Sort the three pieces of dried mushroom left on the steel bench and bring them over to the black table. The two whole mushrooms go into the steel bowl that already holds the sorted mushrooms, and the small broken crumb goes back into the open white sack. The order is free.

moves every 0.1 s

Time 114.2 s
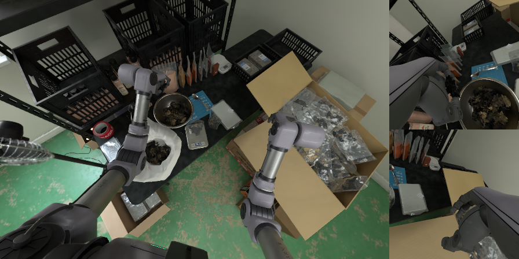C569 R591652309500600500525500597052t515513624i524580625m505580626r489540566l473538559e556645223 L461652363500600500448500415011t515472608i523434610m505456569r489459562l473461556e442634268

B510496490
hold
hold
hold
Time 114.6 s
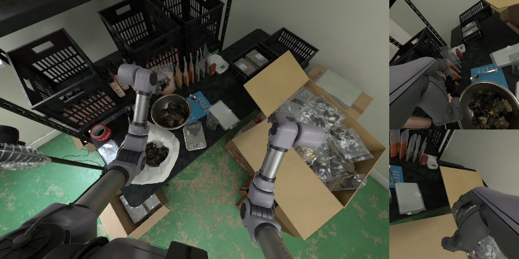C569 R590652309500600500525500597052t515513624i524580625m505580626r489540566l473538559e557644223 L461652362500600500448500415011t515472608i523434610m505456569r489459562l473461556e443634269

hold
hold
hold
L499507499500499500500
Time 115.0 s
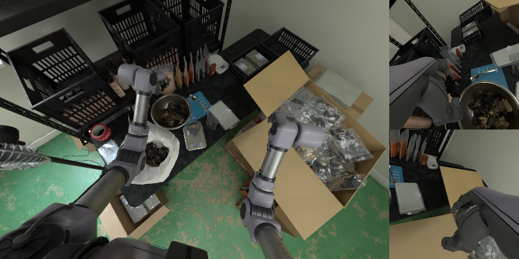C569 R590652309500600500525500597052t515513624i524580625m505580626r489540566l473538559e557644223 L461652363500600500448500415011t515472608i523434610m505456569r489459562l473461556e443635269

L498517498500497500500
L497532496500495500500
L496544495500493500500
L495552494500491500500
